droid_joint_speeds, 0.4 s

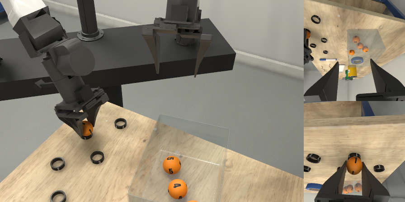R joints 41 19 120 13 90 1, 351 -43 26, 35 31 -88, -65 76 1, 36. L joints 22 -4 108 41 90 -1, 395 169 199, 54 -22 -81, 38 92 1, 75. Camera 875 12 564, -73 16 -67, 21 98 0

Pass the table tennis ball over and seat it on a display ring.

[0.00, 0.00, 0.00, 0.01, 0.00, 0.00, 0.25, 0.00, 0.00, 0.00, 0.00, 0.00, 0.00, 0.00]
